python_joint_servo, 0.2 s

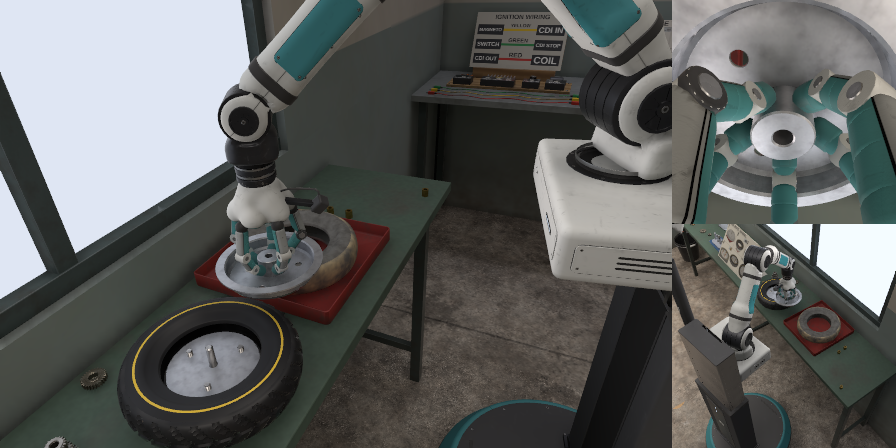R joints -19 35 98 0 47 -14, 587 179 169, 0 -1 -100, 83 55 0, 31, tips 0 -22 146, 21 -6 145, 14 19 146, -14 20 146, -23 -8 146. Torso joints 755. Base. Camera 289 758 611, 26 -82 -51, -96 -26 -6
arm.servo_j([-0.328, 0.607, 1.717, -0.008, 0.817, -0.251])
arm.gripper.move(0.031)
arm.move_thumb(0.000, -0.022, 0.146)
arm.move_index(0.021, -0.006, 0.145)
arm.move_middle(0.014, 0.019, 0.146)
arm.move_ring(-0.014, 0.020, 0.146)
arm.move_little(-0.023, -0.008, 0.146)
torso.move(0.755)
base.move(0.000, 0.000, 0.000)

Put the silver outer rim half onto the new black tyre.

arm.servo_j([-0.397, 0.690, 1.570, 0.002, 0.885, -0.276])
arm.gripper.move(0.016)
arm.move_thumb(0.000, 0.006, 0.127)
arm.move_index(-0.016, 0.002, 0.117)
arm.move_middle(-0.012, -0.012, 0.116)
arm.move_ring(0.010, -0.014, 0.114)
arm.move_little(0.015, 0.008, 0.116)
